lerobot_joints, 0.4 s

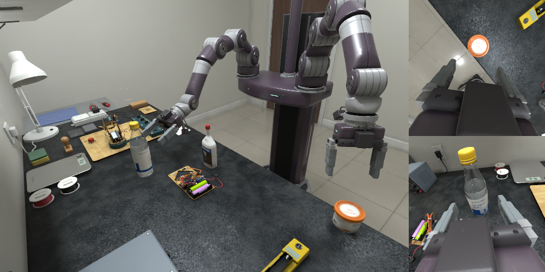R joints -13 52 32 57 2 -32 -1, 739 -35 889, 92 19 -33, 20 -98 0, 94. L joints 42 35 21 73 0 39 -1, 448 542 903, 16 15 -98, 66 -75 0, 94. Torso joints 651. Camera 1014 700 1286, -51 -72 -47, -79 60 -7
{"right_j1.pos": -13.1, "right_j2.pos": 52.3, "right_j3.pos": 31.6, "right_j4.pos": 57.3, "right_j5.pos": 2.3, "right_j6.pos": -32.1, "right_j7.pos": -1.5, "right_grip.pos": 100, "left_j1.pos": 42.4, "left_j2.pos": 35.0, "left_j3.pos": 20.5, "left_j4.pos": 73.2, "left_j5.pos": -0.1, "left_j6.pos": 38.8, "left_j7.pos": -0.7, "left_grip.pos": 100, "t1.pos": 651.1}

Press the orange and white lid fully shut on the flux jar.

{"done": true}
